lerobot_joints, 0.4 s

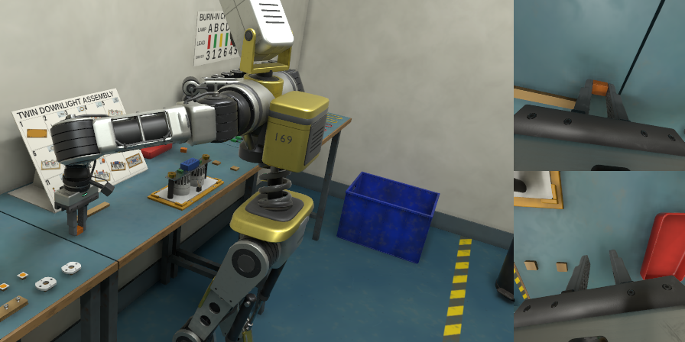R joints 62 61 -71 96 -104 85 -72, 445 -333 85, 0 0 -100, 97 26 0, 34. L joints 81 57 -112 104 -103 63 -127, 401 277 16, 0 1 -100, -3 100 1, 23. Torso joints 440. Base. Camera -421 1150 713, 33 -86 -38, -90 -41 13
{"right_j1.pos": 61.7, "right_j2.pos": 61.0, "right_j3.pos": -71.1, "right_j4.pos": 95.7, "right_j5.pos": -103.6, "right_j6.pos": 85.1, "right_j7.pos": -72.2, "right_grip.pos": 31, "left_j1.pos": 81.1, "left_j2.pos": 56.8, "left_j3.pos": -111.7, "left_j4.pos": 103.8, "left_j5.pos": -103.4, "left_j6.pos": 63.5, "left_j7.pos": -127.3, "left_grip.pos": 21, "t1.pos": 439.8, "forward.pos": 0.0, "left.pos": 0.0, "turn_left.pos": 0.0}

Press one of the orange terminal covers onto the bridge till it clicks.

{"right_j1.pos": 62.7, "right_j2.pos": 55.2, "right_j3.pos": -71.1, "right_j4.pos": 69.6, "right_j5.pos": -102.9, "right_j6.pos": 80.8, "right_j7.pos": -99.3, "right_grip.pos": 31, "left_j1.pos": 81.1, "left_j2.pos": 56.8, "left_j3.pos": -111.7, "left_j4.pos": 103.9, "left_j5.pos": -103.4, "left_j6.pos": 63.5, "left_j7.pos": -127.3, "left_grip.pos": 0, "t1.pos": 439.8, "forward.pos": -0.1, "left.pos": 0.0, "turn_left.pos": 0.0}
